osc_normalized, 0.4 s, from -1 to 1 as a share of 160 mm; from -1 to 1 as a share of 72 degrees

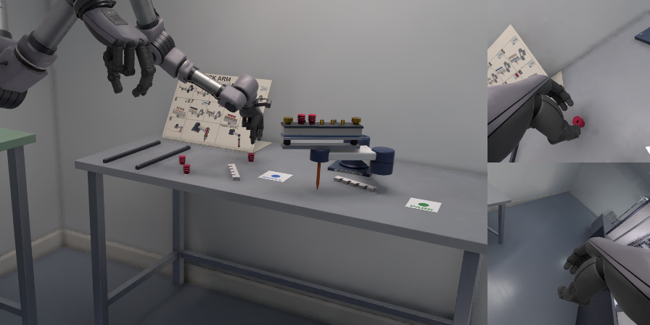R 480 -320 408, 1 1 -100, 100 -1 1, 32, tips 15 23 124, 23 71 125, 5 71 125, -11 40 66, -27 37 59. L 277 638 89, -1 0 -100, 18 -98 0, 38, tips 15 -20 124, 23 -73 125, 5 -73 126, -11 -40 66, -27 -38 59. Base. Camera 1105 -1107 564, -43 86 -28, 89 45 3

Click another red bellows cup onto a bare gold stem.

[0.000, 0.000, 0.000, 0.000, 0.000, 0.000, 0.32, 0.000, 0.000, 0.000, 0.000, 0.000, 0.000, 0.000, 0.000, 0.000, 0.000, 0.000, 0.000, 0.000, 0.000, 0.000, -0.077, 0.049, -0.108, 0.000, 0.000, 0.000, 0.21, 0.000, 0.000, 0.000, 0.000, 0.000, 0.000, 0.000, 0.000, 0.000, 0.000, 0.000, 0.000, 0.000, 0.000, 0.000, 0.000, 0.000, 0.000]
